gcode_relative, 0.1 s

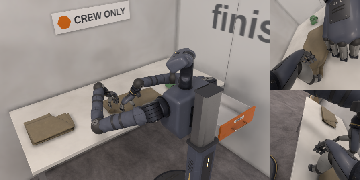R 416 162 887, -7 -11 -99, 43 89 -13, 49, tips 15 15 125, 21 79 125, 4 79 125, -13 80 122, -28 81 109. L 552 210 888, -2 -1 -100, -34 94 0, 48, tips 15 -15 124, 21 -78 126, 4 -79 126, -13 -79 122, -27 -81 109. Base. Camera -760 855 1877, 72 -46 -51, -56 -83 -4

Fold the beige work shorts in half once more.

T1 G91 G1 X1.0 Y10.4 Z-0.8 A0.1 B-0.1 C3.2 S43.6
T1 M100 (thumb) 0.0 4.3 -0.1
T1 M100 (index) -0.1 -3.2 -0.3
T1 M100 (middle) 0.0 -2.0 0.1
T2 G91 G1 X4.1 Y2.8 Z-0.5 A-0.8 B-0.6 C-2.6 S47.0
